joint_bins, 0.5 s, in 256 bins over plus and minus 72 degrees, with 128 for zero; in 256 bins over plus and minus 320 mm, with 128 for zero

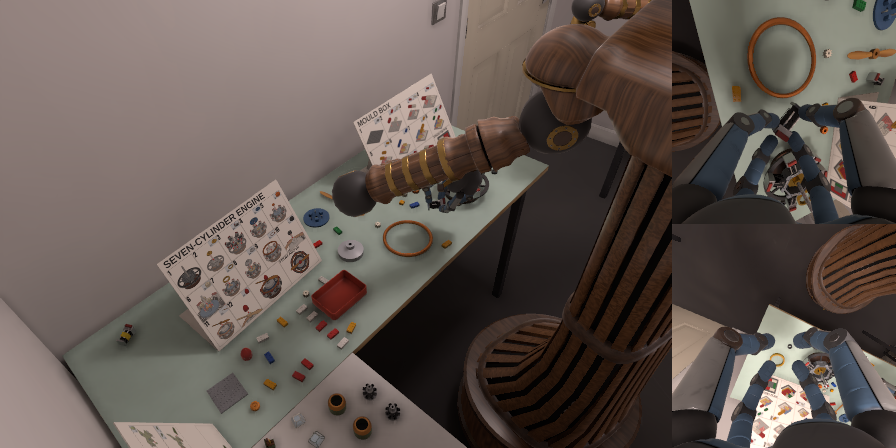R joints 76 79 -89 143 84 -100 -18, 435 -301 1116, 0 0 -100, 10 100 0, 43, tips 0 -32 179, 32 0 179, 0 31 179, -32 0 179. L joints 54 66 -124 141 30 -102 -30, 436 175 928, 33 17 -93, 49 81 32, 50, tips 0 42 179, 22 -1 181, 0 -27 179, -19 0 180. Torso joints 443. Base. Camera -408 981 1965, 64 -32 -70, -52 -85 -9

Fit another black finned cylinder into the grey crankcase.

128 128 128 128 128 128 128 56 128 128 128 128 128 128 128 128 128 128 128 128 92 120 148 114 136 121 121 65 128 128 128 128 128 128 128 128 128 128 128 128 128 128 128 128
